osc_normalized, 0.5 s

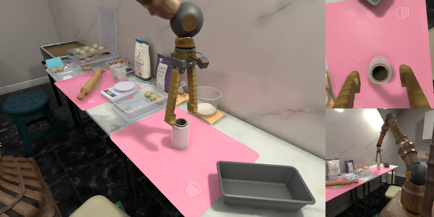R 783 -580 158, 0 0 -100, -100 1 0, 94. Camera 341 -991 563, 55 64 -54, 76 -65 -1

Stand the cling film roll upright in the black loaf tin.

[-0.002, 0.011, -0.299, 0.000, 0.000, 0.000, -0.20]
